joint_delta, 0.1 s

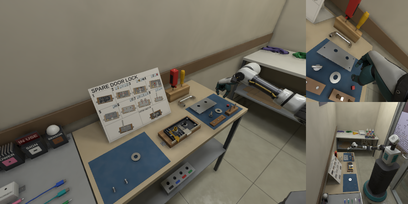R joints 24 55 72 50 -65 1, 492 -624 905, -2 1 -100, 96 -27 -2, 14, tips 15 26 124, 15 67 125, 6 43 74, -10 40 66, -22 39 60. Torso joints 338. Base. Camera 326 239 1452, 51 -60 -61, -77 -63 -3

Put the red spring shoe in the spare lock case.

R457497530407510672490t501508498i501492498m500500498r500501498l501501498
